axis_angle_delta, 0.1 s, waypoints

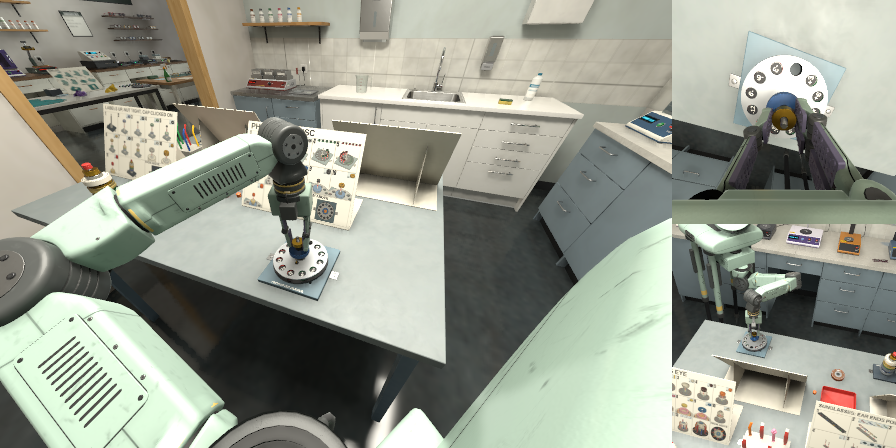R 612 -197 102, 0 0 -100, -59 -81 0, 28. Base. Head -34 40. Camera 226 -48 493, 63 -43 -64, -56 -83 0

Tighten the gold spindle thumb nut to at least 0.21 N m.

position: 0.1 0.1 -0.1; rotation: 0.00 0.00 -1.00 39.3; gripper: 0.1
base: 0.0 0.0 0.0
head: 0.5 -0.1
